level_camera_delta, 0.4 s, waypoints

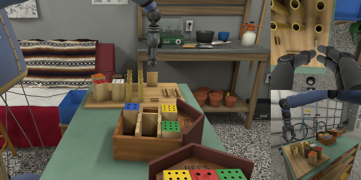R 96 340 1203, -1 100 0, 1 0 100, 1, tips 0 -10 172, 15 13 175, -15 13 175. Base. Camera 1319, 0 38 92, 100 0 0

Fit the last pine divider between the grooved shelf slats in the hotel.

R499543500500500500518t500489504i500507503m500507503 B500500500
